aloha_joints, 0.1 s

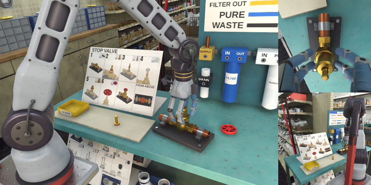R joints 43 22 113 0 44 -31, 669 -335 89, 1 0 -100, 98 -22 1, 51, tips 18 -33 146, 18 33 146, -18 33 146, -18 -33 146. Torso joints 322. Camera 21 -535 514, 78 46 -43, 47 -88 -7
[0.751, 0.388, 1.975, 0.005, 0.773, -0.534, 0.40, 0.018, -0.033, 0.146, 0.018, 0.033, 0.146, -0.018, 0.033, 0.146, -0.018, -0.033, 0.146, 0.322]

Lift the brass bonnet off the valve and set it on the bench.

[0.749, 0.388, 1.975, 0.000, 0.773, -0.068, 0.40, 0.018, -0.034, 0.146, 0.018, 0.033, 0.146, -0.018, 0.034, 0.146, -0.018, -0.033, 0.146, 0.322]
